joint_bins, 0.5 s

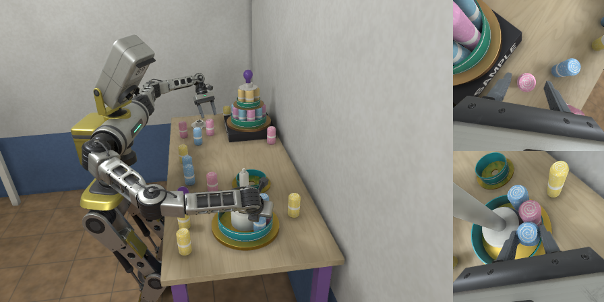R joints 76 36 -76 53 -65 72 -72, 600 -195 906, 11 63 -77, 99 -17 0, 44. L joints 110 105 -107 64 -65 91 -93, 266 635 929, 31 -39 -87, -79 -62 0, 68. Torso joints 388. Base. Camera 651 -1176 1707, -14 86 -48, 99 14 -5

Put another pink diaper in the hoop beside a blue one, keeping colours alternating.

134 130 129 132 128 133 134 137 124 126 105 126 142 108 117 158 128 128 128 128
